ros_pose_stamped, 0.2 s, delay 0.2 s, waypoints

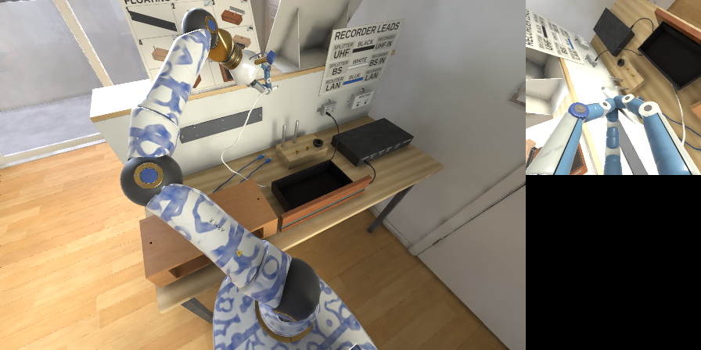R 518 -250 1229, 5 -72 -69, -9 68 -72, 0, tips 0 -4 144, 8 3 146, -8 3 146. Base. Camera 5 108 1523, 55 -37 -75, -55 -83 0
pose: {position: {x: 0.5183, y: -0.2497, z: 1.2292}, orientation: {x: -0.053, y: 0.917, z: -0.395, w: 0.006}}
gripper: {position: 0.0000}
thumb: {thumb_x: 0.0000, thumb_y: -0.0035, thumb_z: 0.1445}
index: {index_x: 0.0076, index_y: 0.0031, index_z: 0.1457}
middle: {middle_x: -0.0076, middle_y: 0.0028, middle_z: 0.1460}
base: {forward: 0.0000, left: 0.0000, turn_left: 0.000}

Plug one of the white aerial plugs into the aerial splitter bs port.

pose: {position: {x: 0.5147, y: -0.2527, z: 1.3283}, orientation: {x: -0.118, y: 0.881, z: -0.450, w: 0.086}}
gripper: {position: 0.0403}
thumb: {thumb_x: 0.0000, thumb_y: 0.0218, thumb_z: 0.1251}
index: {index_x: -0.0264, index_y: -0.0153, index_z: 0.1132}
middle: {middle_x: 0.0269, middle_y: -0.0152, middle_z: 0.1125}
base: {forward: 0.0000, left: 0.0002, turn_left: 0.000}
